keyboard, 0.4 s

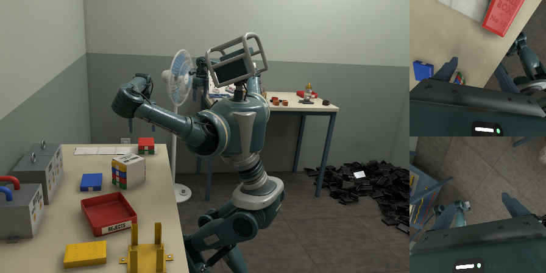R 1 471 1966, -1 100 0, 51 1 86, 104. L -239 486 1385, 1 100 -1, 94 0 34, 86. Base. Camera 641, 2 34 94, 100 -6 0

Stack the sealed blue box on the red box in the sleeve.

B -15 13 3.7
